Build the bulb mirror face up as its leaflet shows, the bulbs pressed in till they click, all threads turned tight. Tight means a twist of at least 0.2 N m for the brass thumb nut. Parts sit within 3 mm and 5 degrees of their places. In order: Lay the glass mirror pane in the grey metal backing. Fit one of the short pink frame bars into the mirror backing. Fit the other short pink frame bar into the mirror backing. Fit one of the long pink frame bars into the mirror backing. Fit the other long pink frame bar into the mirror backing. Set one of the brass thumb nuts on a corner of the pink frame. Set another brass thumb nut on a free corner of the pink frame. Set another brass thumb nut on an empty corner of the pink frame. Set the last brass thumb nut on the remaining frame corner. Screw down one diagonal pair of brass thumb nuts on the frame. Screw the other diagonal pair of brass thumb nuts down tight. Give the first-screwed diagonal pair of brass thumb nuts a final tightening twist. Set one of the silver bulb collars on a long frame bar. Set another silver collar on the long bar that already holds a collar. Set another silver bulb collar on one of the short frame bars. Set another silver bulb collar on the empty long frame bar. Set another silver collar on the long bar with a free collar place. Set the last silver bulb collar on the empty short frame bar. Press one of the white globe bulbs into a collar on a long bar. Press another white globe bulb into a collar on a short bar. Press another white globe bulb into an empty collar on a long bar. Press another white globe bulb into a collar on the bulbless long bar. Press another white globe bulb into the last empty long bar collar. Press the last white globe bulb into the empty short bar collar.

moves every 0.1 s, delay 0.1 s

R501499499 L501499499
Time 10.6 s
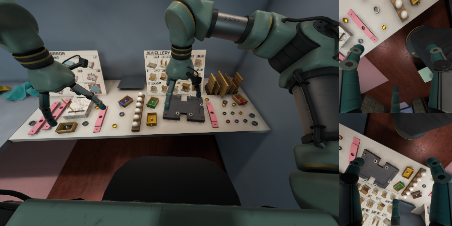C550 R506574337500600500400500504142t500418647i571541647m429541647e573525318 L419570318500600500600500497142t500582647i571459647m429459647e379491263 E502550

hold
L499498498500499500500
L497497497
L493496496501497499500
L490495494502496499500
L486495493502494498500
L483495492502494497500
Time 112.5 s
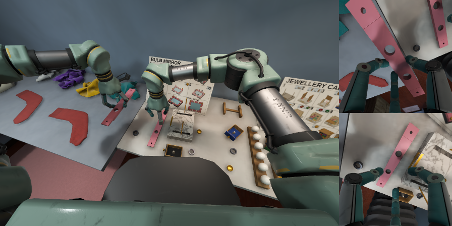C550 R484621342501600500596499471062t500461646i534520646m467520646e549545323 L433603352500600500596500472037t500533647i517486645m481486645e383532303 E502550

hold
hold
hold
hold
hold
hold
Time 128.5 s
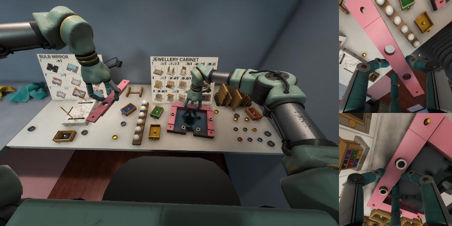C550 R534633373499600501482500402037t500465647i517512645m480512645e578555320 L433581342500600500596500472036t500533647i517486645m482486645e380521295 E502550

hold
Rt500509498i499496499m499497500
R501499499t500503499i500498500m500498500
Rt500499500i501500500m499500500
Rt500497500i503500500m498500500
Rt500497500i504501500m496501500
Rt500496500i505501500m495502500
Rt500490500i519509501m484507501
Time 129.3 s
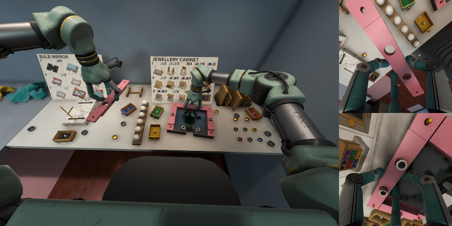C550 R534634373499600501482501402043t500462647i519514645m478514645e578556320 L433581342500600500596500472036t500533647i517486645m482486645e380521295 E502550

Rt500494500i522510500m484507501
Rt500498500i515507500m489505501
Rt500502500i505502500m496502501
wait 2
Ri499499500
hold
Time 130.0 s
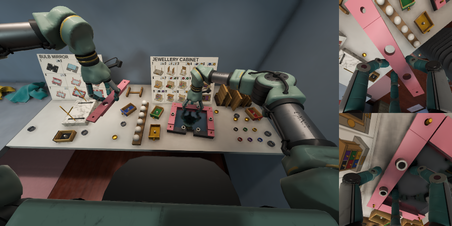C550 R534634373499600501482501402070t500457647i538522646m463521647e578556320 L433581342500600500596500472036t500533647i517486645m482486645e380521295 E502550

hold
R501485499 L516503495500492500500
R503470499 L532508491500485500500
R517457498 L545512487500478500500
R534456497 L550513486500476500500
R553466496 L550513486500475500500
R560478496500500500500 L550513486500475500500
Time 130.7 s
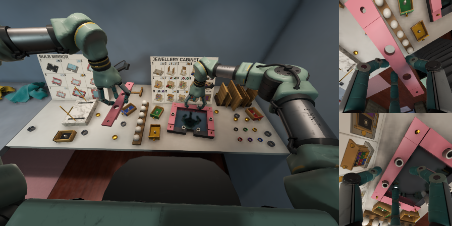C550 R538624373499600501482501402070t500457647i537522646m463521647e582549318 L444585339500600500600500491036t500533647i517486645m482486645e385522301 E502550

R548489496 L550513485500475500500
L550513486500474500500
L549513486500474499500
R502498499 L548514486500474499500
L548514486500475499500
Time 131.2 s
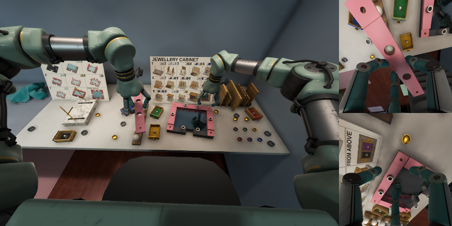C550 R553618372499600501482501402070t500457647i537522646m463521647e592545314 L465591333499600500596501529036t500533647i517486645m482486645e400527313 E502550

L549514485500475500500
L549513486500475500500
L549513486500475500500
L549513486500475499500
L549514486501475499500
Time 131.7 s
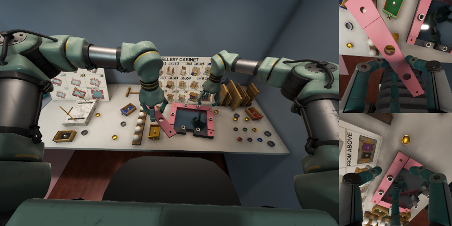C550 R554618372499600501482501402070t500457647i537522646m463521647e593545314 L483596329499600500582501557036t500533647i517486645m482486645e414531321 E502550

L549514486501474499500
L548514486500474500500
L548514486500474500500
L548514486500475500500
L547516486500475500500
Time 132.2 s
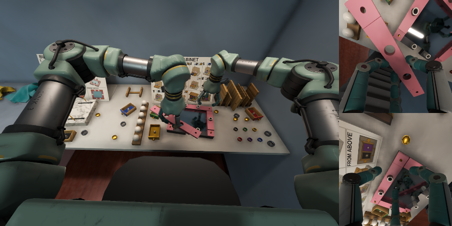C550 R554618372499600501482501402070t500457647i537522646m463521647e592545313 L503603323500600500557500582036t500533647i517486645m482486645e433537326 E502550

L546519486500475499500
L542524487500475499500
L536528489501476499500
L524530492501483500500
L512528495i495507497m503506498
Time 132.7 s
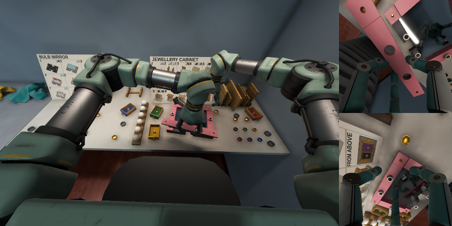C550 R553618372499600501482501402070t500457647i537522646m463521647e592545314 L521611318500600499525501597036t500533647i517486645m482486645e451547327 E502550

L504519498
L500509499500499499500
hold
hold
hold
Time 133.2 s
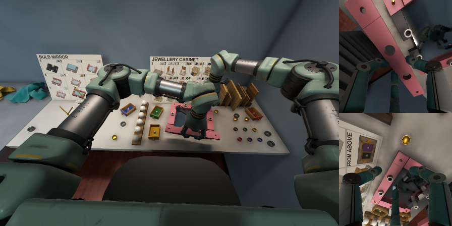C550 R553618372499600501482501402070t500457647i537522646m463521647e592545314 L524619317500600500517500599036t500533647i517486644m482486645e455553327 E502550

hold
hold
R498499498 L497498499
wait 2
R498498499
hold
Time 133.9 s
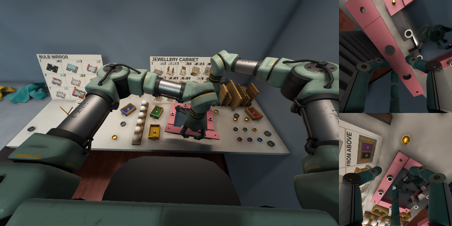C550 R553618372499600501482501402070t500457647i537522646m463521647e592545314 L524619317500600500517500599036t500533647i517486644m482486645e454553327 E502550

L499499499
hold
L500501506501500500500
L502504518502500500500
L503508529503500499500
L504512533504500499500
L503514529504500499500
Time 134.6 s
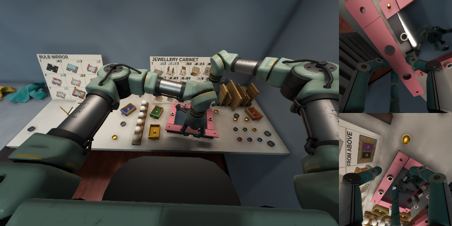C550 R553618372499600501482501402070t500457647i537522646m463521647e592545314 L524620322500600501517499599036t500533647i517486644m482486645e455553327 E502550

L502516519503500499500
L500513509
hold
L499502500
hold
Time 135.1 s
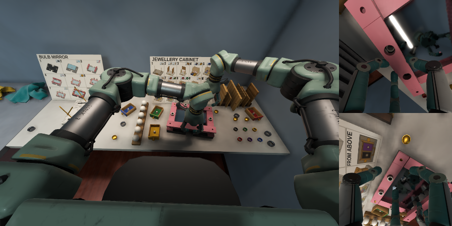C550 R553618372499600501482501402070t500457647i537522646m463521647e592545314 L526626330501600504517495598036t500533647i517486644m482486645e455556327 E502550

hold
hold
L499501499499500500500
L499503499
L500506499498500500500
L500507499
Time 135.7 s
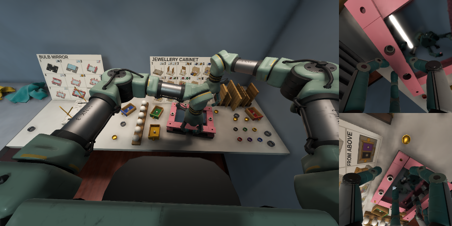C550 R553618372499600501482501402070t500457647i537522646m463521647e592545314 L526628330501600504517496598036t500533647i517486644m482486645e455557327 E502550

hold
L499502499
hold
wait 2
L499503498
L499507497
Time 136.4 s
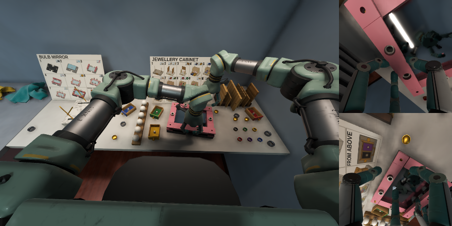C550 R553618372499600501482501402070t500457647i537522646m463521647e592545314 L526629330501600503517497598036t500533647i517486644m482486645e456558326 E502550

L499512497
L499513497
L499510498
hold
hold
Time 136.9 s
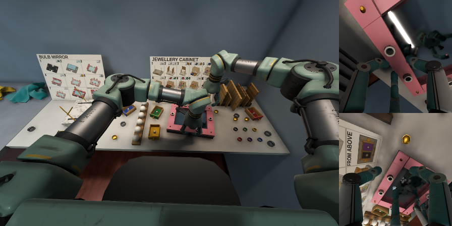C550 R553618372499600501482501402070t500457647i537522646m463521647e592545314 L526634330501600503517497598036t500533647i517486644m482486645e456561326 E502550

hold
Lt500495498i498503499m502503499
Lt500499500i500500501m500500501
Lt500501500i501499500m499499500
Lt500502500i503499500m497499500
Lt500503500i504498500m496498500
Lt500507500i512495501m489495501
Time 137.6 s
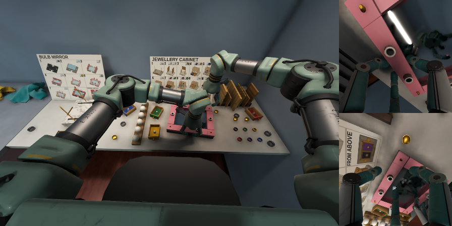C550 R553618372499600501482501402070t500457647i537522646m463521647e592545314 L526634330501600503517497598041t500536647i518485644m480485645e456562326 E502550

Lt500512499i516493501m485494501
Li514495501m487495501
Lt500502500i509497501m491497501
Lt500496500i505499501
hold
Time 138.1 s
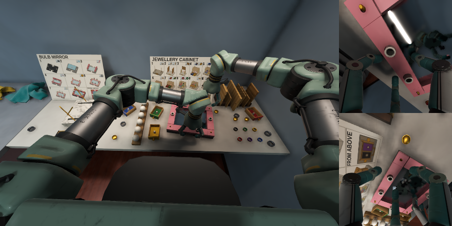C550 R553618372499600501482501402070t500457647i537522646m463521647e592545314 L526634330501600503517497598070t500546647i535479646m464479646e456562326 E502550

hold
hold
R500493498500508500500t500504500i497498500m504498500 L499484499
R502488498500515500500t500512500i490494500m511494500 L496469500
R506484498500522500500t500512500i490494500m511494500 L483457503500497500500
R509485498500524500500t500512500i490494500m511494500 L467456506500494500500t500496500i496502500m503502500
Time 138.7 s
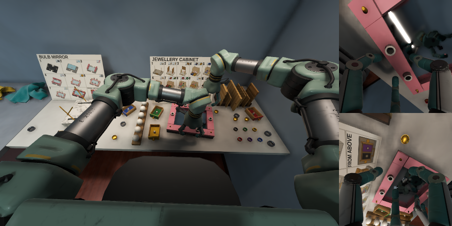C550 R553617372499600501476501403062t500462647i534520646m466519647e592544313 L526631330501600503517497598069t500543647i537479647m463479646e456559326 E502550

R512487498500525500500t500505500i496498500m505497500 L449465511500491500500t500488500i490506500m510506500
R513490498500524500500t500504500i496498500m504498500 L437477514500490500500t500488500i490506500m510506500
R515492498500524499500t500501500i499500500m502499499 L430489516499490500500t500488500i490506500m510506500
R516494498500524499500t500505499i495497499m506497498 L428495516499490500500t500498499i497502499m503502499
R517496498500525500500t500501500i498499500m501500500 L428498516499490500500t500494498i492505497m507504497
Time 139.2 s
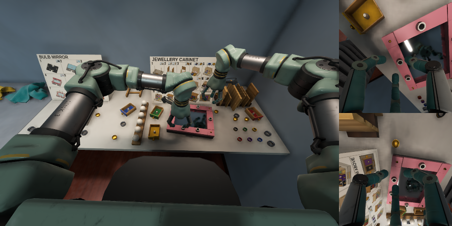C550 R558613372500600501445501416039t500473647i525515646m477513647e596543312 L507618334501600503506497600046t500530647i527484647m473484647e437550328 E502550

R517498498500525500500t500502499i497498499m503498499 L427499516499489500500t500499500i499501500m501500500
R518499498500525500500t500499501i500500501m498501501 L427499516499489501500t500496500i496502500m504502500
R518500498499524500500 L427499516500489501500t500495499i494504498m506504498
R517502498499524500500 L427499516500489501500t500501500i500500501m499500500
R516504497500524500500 L428499516500489500500t500498500i497502500m502502500
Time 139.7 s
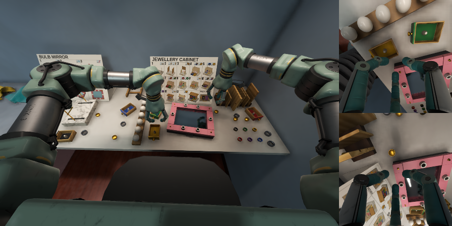C550 R566612372500600501418500443036t500474647i523513647m478513646e600543309 L476618342501600502490498599030t500524645i519489645m480488644e406549320 E502550

R515506498500524500500 L428499517499490500500t500503501i503498501m496498502
R514508498500525500500 L428499517499490500500t500498500i498501499m502501500
R512510498500525500500 L428499516500490500500t500501501i503498501m499499501
R511514498500524500500 L428500516500489500500
R509521498500521500500 L428500516500489501500
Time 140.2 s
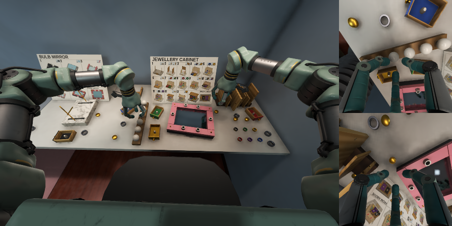C550 R572615371500600500404500470036t500474647i523513647m478513647e603546308 L450618349501600501477499597032t500525646i520488646m479488646e390549311 E502550

R507527498500518500500 L428499516499489501500
R504531498500512500500 L428499516500489501500
R502528499 L428498517500489500500
R501519499 L428499517500489500500
L428499516500490500500
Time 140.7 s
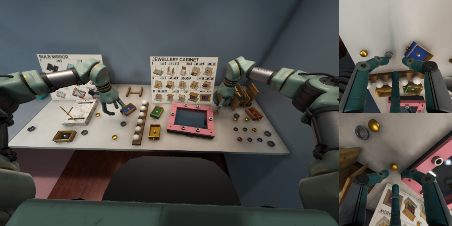C550 R575627371500600500400500493036t500474647i523513647m478513647e603554308 L418619357500600501461500592035t500526647i522487647m478487646e376549299 E502550

L428501516500490500500
L429503516500490501500
L432511515500489501500
L439519514500490501500
L457525509500492500500
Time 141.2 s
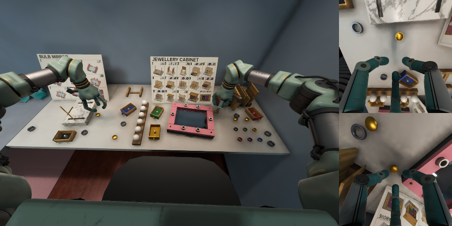C550 R575628371500600500400500493036t500474647i523513647m478513647e603554308 L390621364501600500448500586035t500526647i522487647m478487646e374551296 E502550

L477525504
L493518500
hold
hold
hold
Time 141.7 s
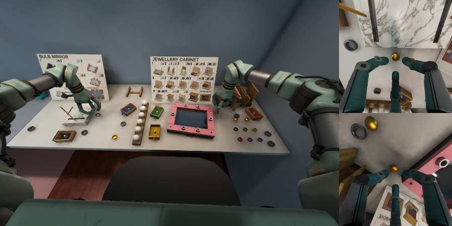C550 R575628371500600500400500493036t500474647i523513647m478513647e603554307 L382629366501600500444501583035t500526647i522487647m478487646e374555296 E502550

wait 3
R501500499 L502498499
hold
hold
L502498499
hold
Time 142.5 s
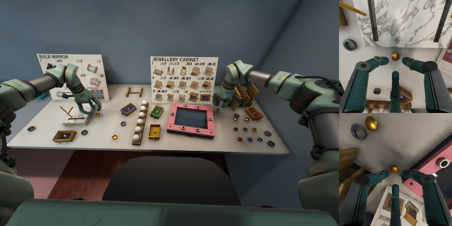C550 R575628371500600500400500493036t500474647i523513647m478513647e603554308 L382629366501600500444500583035t500526647i522487647m478487646e374555297 E502550

hold
R502510499 L501510499500500501500
R503522500 L501520499
R503528500 L501526498
R503526500 L501524499
R501521499 L501519499
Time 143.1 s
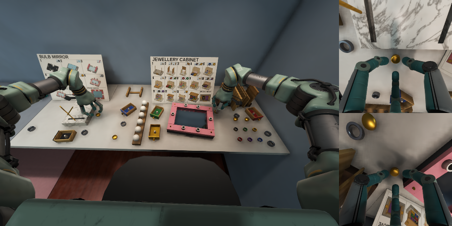C550 R576634372500600500400500493036t500474647i523513647m478513647e602558308 L382634366500600500444500583035t500526647i522487647m478487646e375557298 E502550

R501517499 L500516499
R500511498 L501510498
hold
hold
hold
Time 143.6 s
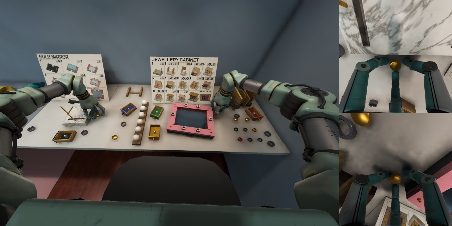C550 R576640372500600500400500493036t500474647i523513647m478513647e601562308 L382640366500600500444500583035t500526647i522487647m478487646e376561298 E502550

Rt500506500i496498500m504498500 Lt500496500i496502500m503502500
Ri495497500 Lt500495500m504502500
Rt500507500m505497500 Lt500495500m504502500
Rt500506500i495497500m505497500 Lt500495500i496503500m504502500
Rt500506500i495497500m505497500 Lt500495500i496503500m504502500
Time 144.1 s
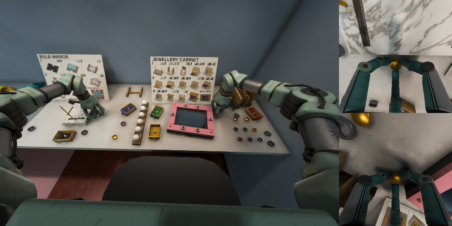C550 R576640372500600500400500493025t500480647i518511647m482511647e601562308 L382641366500600500444500583027t500521647i519489647m482489646e376561298 E502550

R500500499i495497500m505497500 Lt500495500i496503500m504502500
Rt500504498i496498498m504498498 Lt500499500i499500500m504503500
Rt500507496i492495496m508495496 Lt500497498i496502498m504502498
Rt500510494i488493493m511493493 Lt500493497i491505496m507504496
Rt500510495m512493494 Lt500490496i488507494m510506494
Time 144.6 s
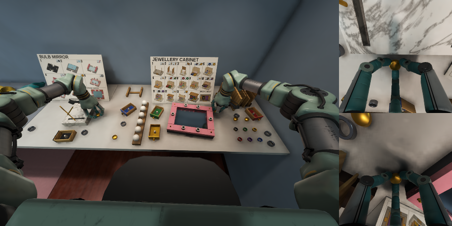C550 R576640372500600500400500493020t500483647i516509647m484510647e601562308 L382640366500600500444500583021t500518647i517490647m485491646e376561298 E502550

Ri489494494m511493494 Lt500491496
hold
hold
R501484498 L500490499
R500469498 L500479499
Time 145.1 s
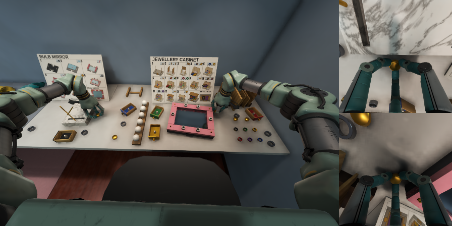C550 R576640372500600500400500493020t500484647i515509646m484509647e602562308 L382640366500600500444500583020t500517646i516490646m485491646e376561298 E502550

R499453499500497500500 L500463499
R498448499500493500500 L501451498
R498455498500487500500 L501444498
R497465498500481500500 L501445498
R495474498500477500500 L501459499
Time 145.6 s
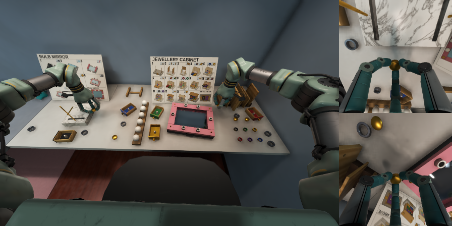C550 R575623372500600500402500482020t500484647i515509646m484509647e604551308 L382623366500600500444500583020t500517646i516490646m485491646e374552296 E502550

R493479499500475500500
R492480499500475500500
R490482498500475500500
R489482498500475500500
R487484497500474500500
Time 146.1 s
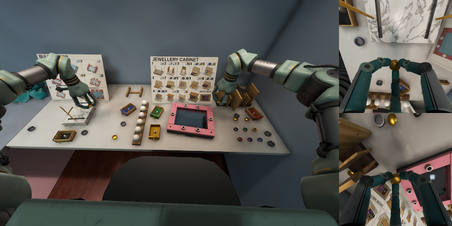C550 R572616371500600500412500452020t500484647i515509646m484509647e603547308 L382618366500600500444500583020t500517646i516490646m485491646e374549296 E502550

R486485498500474500500
R484488498500474500500
R483490498500475500500 Li489507494m510504495
R483494498500475500500
R486501497500475500500
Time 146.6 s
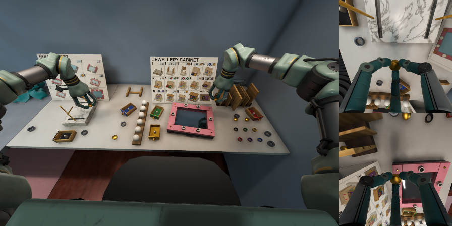C550 R566611371500600500434500425020t500484647i515509646m484509647e600543309 L382618366500600500444500583020t500517646i517491646m485491646e374549296 E502550

R489508498500476500500
R494516498500482500500
R497521498
R500517499
Ri489495495m512493494
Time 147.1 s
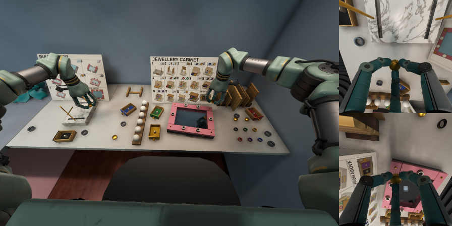C550 R562617371500600500456500410020t500484647i515509646m484509647e598545311 L382618366500600500444500583020t500517646i517491646m485491646e374549296 E502550

R501502499
hold
hold
R501512498
R501524497500500501500
R501529497
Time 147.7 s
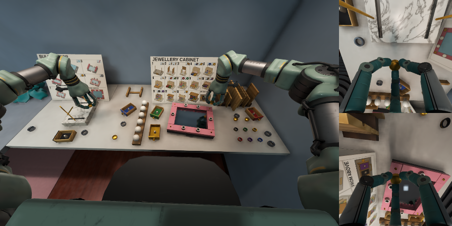C550 R562619371500600500456500410020t500484647i515509646m484509647e598546311 L382618366500600500444500583020t500517646i517491646m485491646e374549296 E502550

R501525498
R501518499
R501514499
R501508499
R501504498
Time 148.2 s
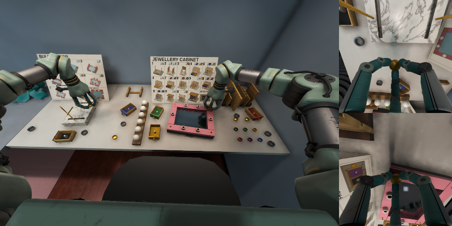C550 R562629371500600500456500410020t500484647i515509646m484509647e598552311 L382618366500600500444500583020t500517646i517491646m485491646e374549296 E502550

hold
Rt500508497
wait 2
R500500498500522500500
R500500498500544500500
R500500498499562500500
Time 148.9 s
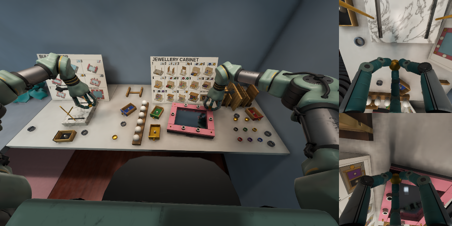C550 R562630371500600500453500412020t500483647i516509646m484509646e598553311 L382618366500600500444500583020t500517646i517491646m485491646e374549296 E502550

R500500498499569500500
R500500498499571500500 Lm509505496
R500500498500572500500
R500500498500572500500
R500500498500572500500
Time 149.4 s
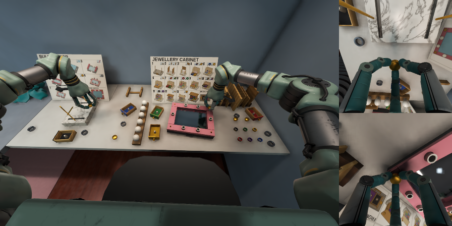C550 R562630371500600500402500482020t500483647i516509646m484509646e598556311 L382618366500600500444500583020t500517646i517491646m485491646e374549296 E502550

R500500498500571500500
R500500498500568500500
R500500499500550500500
hold
hold
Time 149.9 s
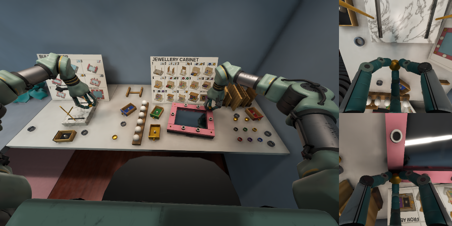C550 R562630370500600500427500568020t500483647i516509646m484509646e598559310 L382618366500600500444500583020t500517646i517491646m485491646e374549296 E502550

hold
Ri489497495m511492494
hold
Rt500505498i494498498m506496497
Rt500501500i500499500m500501500
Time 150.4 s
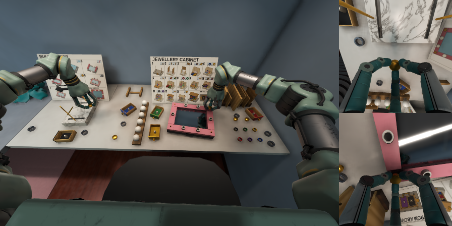C550 R562630371500600500434500575020t500483647i515509646m484509646e598560311 L382618366500600500444500583020t500517646i517491646m485491646e374549296 E502550

Rt500498500i502500500m499501500
Rt500497500i503501500m498502500
Rt500496500i503502500m497502500
Rt500492500i506504500m495504500
Rt500494499i504503500m496502500
hold
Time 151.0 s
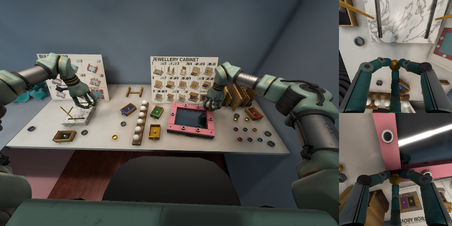C550 R562630370500600500434500575033t500475647i521511646m479512647e598560310 L382618366500600500444500583020t500517646i517491646m485491646e374549296 E502550

hold
hold
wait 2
R501491498 L522496494
R501481498 L543495488
R501469498500497501500 L561493484500499500500
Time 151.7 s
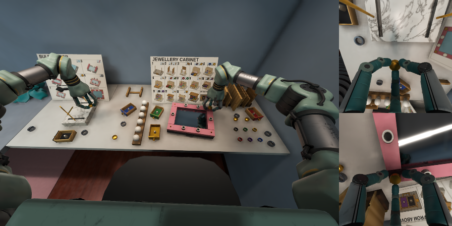C550 R562629370500600500433500575036t500474646i522513647m477513647e598560310 L385618365500600500444500583020t500517646i517491646m485491646e374549296 E502550

R501463498500494501500 L567492482
R501470498500494500500 L568492482500498500500
R500482499500496500500 L568493482
L568494483500498500500
L568494482
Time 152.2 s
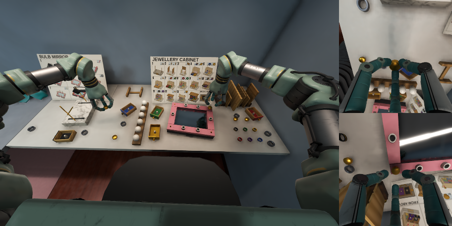C550 R562618370500600500429500571036t500474646i522513647m477513647e599553310 L413615358499600500442499582020t500517646i517491646m485491646e376548298 E502550

L568493482
L568493482500499499500
R501498498 L568493482
L568493482500498500500e534498528
L568493483
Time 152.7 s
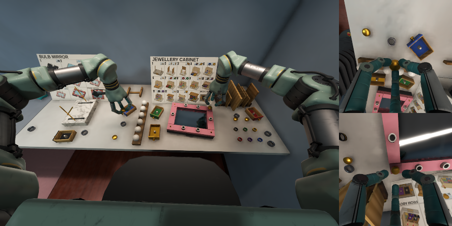C550 R562618370500600500429500571036t500474646i522513647m477513647e599553310 L440613352500600500441500581020t500517646i517491646m485491646e385548307 E502550

L568493483
L567493482500499499500
L567493482500499499500
L567494482t501492497i488506494m509505496
L567494482500498500500
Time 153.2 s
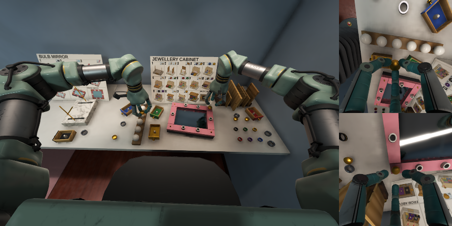C550 R562618370500600500429500571036t500474646i522513647m477513647e599552310 L465611345500600500439499580020t500517646i516491646m485491646e398547316 E502550

L567495482
L567497482
L564505483500499499500
L558514485500499499500
L540521489
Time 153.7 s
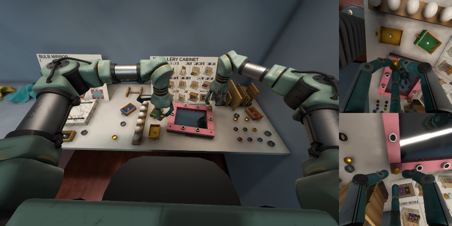C550 R562618370499600500429500571036t500474646i522513647m477513647e599552310 L493611338499600500438499578020t500517647i516490646m485491646e424550326 E502550

L522523493
L507518497
hold
hold
Lt501493496i488508494
